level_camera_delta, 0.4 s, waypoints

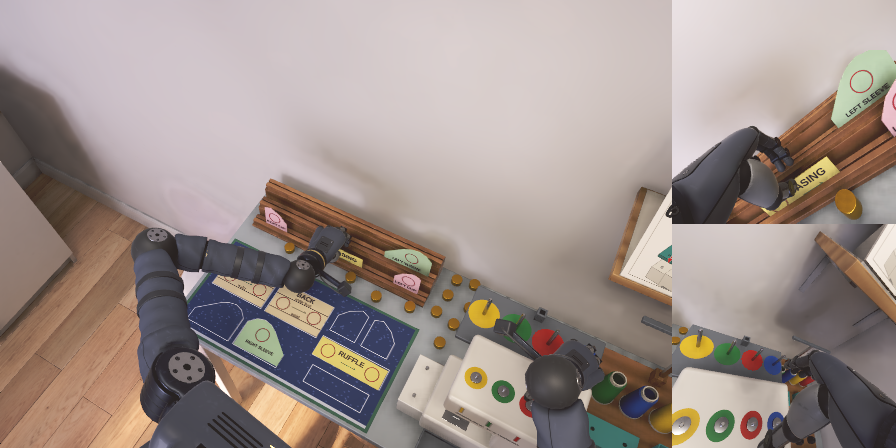R 360 977 327, 0 100 0, 80 0 61, 96, tips 15 -12 123, 21 106 124, 4 106 125, -13 107 122, -28 104 102. L -11 1246 749, 16 90 39, -44 42 -79, 16, tips 15 -31 124, 24 -62 126, 6 -62 126, -10 -40 66, -22 -39 60. Camera 2085, -2 83 55, 100 2 0

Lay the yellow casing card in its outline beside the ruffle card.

R500500500 L500531500498499502491t500496500i500506500m500506500r500500500l500500500
